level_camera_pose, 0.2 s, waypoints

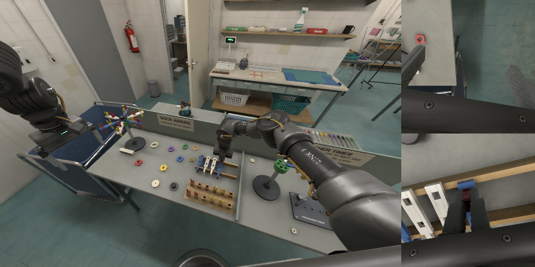R 132 708 500, 0 100 0, 95 0 -30, 8. L -391 354 279, 0 100 0, -51 0 -86, 110. Base. Camera 1623, 0 69 73, 100 0 0
R533677375500600500595500470008 L402588320500600500449500414110 B500500500

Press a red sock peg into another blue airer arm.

R533677375500600500595500470024
